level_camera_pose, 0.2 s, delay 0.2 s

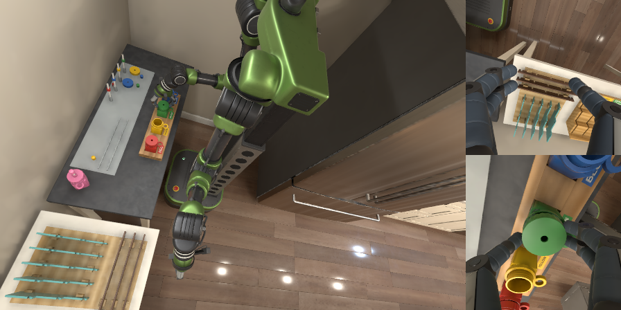R -39 1054 771, 5 100 2, 93 -5 37, 52, tips 0 -35 145, 12 34 146, -12 35 147. L 99 861 10, 0 100 0, 9 0 -100, 70, tips 0 44 146, 12 -43 147, -12 -43 147. Base. Camera 2012, 30 85 43, 94 -33 0
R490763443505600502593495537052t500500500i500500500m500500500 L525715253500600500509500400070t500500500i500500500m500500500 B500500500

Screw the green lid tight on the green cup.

R490763443504600503588495547059t500496500i500504500m500504501
